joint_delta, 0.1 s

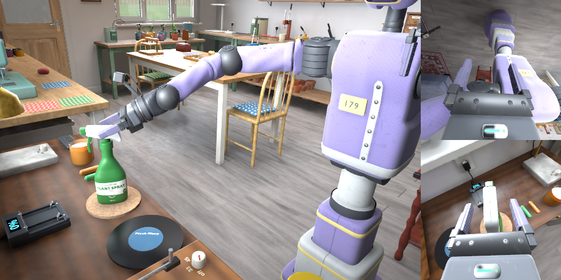R joints 86 60 -105 65 -162 28 -91, 535 -435 225, 83 -39 -41, -42 -91 1, 68. L joints 153 52 -100 122 -39 102 -108, 208 138 428, 0 0 -100, 0 -100 0, 68. Torso joints 417. Camera 796 277 518, -60 -69 -41, -76 65 3

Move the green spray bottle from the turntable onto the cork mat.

R573559489611558561430500
